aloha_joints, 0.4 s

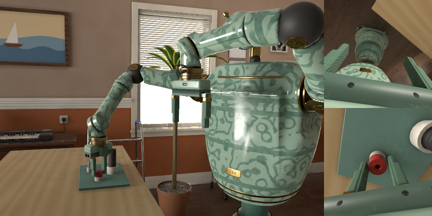R joints -54 120 13 94 121 -49 109, 403 -487 45, 0 0 -100, -99 -15 0, 39. L joints 124 10 -97 105 148 -99 121, 348 -19 316, 0 0 -100, 0 -100 0, 110. Torso joints 383. Base. Camera 914 530 432, -64 -76 -10, -77 64 2
[2.164, 0.180, -1.689, 1.828, 2.578, -1.722, 2.113, 1.00, -0.938, 2.090, 0.229, 1.632, 2.114, -0.854, 1.898, 0.36, 0.383, 0.000, 0.000, 0.000]

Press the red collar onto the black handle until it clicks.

[2.165, 0.180, -1.689, 1.829, 2.578, -1.722, 2.113, 1.00, -0.902, 2.083, 0.215, 1.646, 2.116, -0.873, 1.904, 0.00, 0.383, 0.000, 0.000, 0.000]
